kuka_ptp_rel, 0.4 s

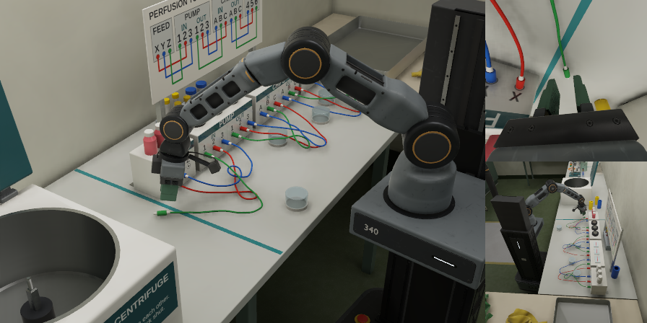R joints 60 51 77 5 41 -19, 365 -503 70, 14 -14 -98, 70 72 0, 27. Torso joints 464. Base. Camera 1169 426 903, -65 -55 -53, -64 77 -2

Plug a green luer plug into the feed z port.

PTP_REL {A1 -0.21, A2 5.88, A3 -3.47, A4 0.04, A5 -2.47, A6 0.54}
